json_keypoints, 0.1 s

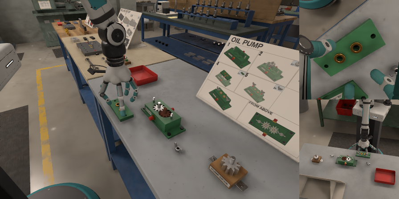R 478 142 60, 0 0 -100, 97 23 0, 76, tips 0 -46 146, 112 -36 130, 27 37 146, -27 38 146, -111 -36 131. Base. Camera 422 -411 432, 26 78 -57, 95 -31 0
{"arm": {"points": [477.9, 142.2, 179.9, 431.7, 131.4, 59.7, 525.2, 153.4, 60.1], "thumb": [0.0, -46.2, 146.5], "index": [112.4, -36.5, 129.6], "middle": [26.9, 37.0, 146.4], "ring": [-26.6, 37.6, 146.1], "little": [-110.9, -36.0, 130.9]}, "base": [0.0, 0.0, 0.000]}

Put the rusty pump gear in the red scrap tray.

{"arm": {"points": [491.7, 130.2, 218.9, 452.6, 121.1, 98.9, 531.1, 139.5, 99.0], "thumb": [0.0, -37.2, 146.5], "index": [113.2, -36.2, 129.2], "middle": [20.9, 29.0, 146.4], "ring": [-21.6, 29.6, 146.1], "little": [-113.3, -36.2, 128.7]}, "base": [-0.2, 0.0, 0.000]}
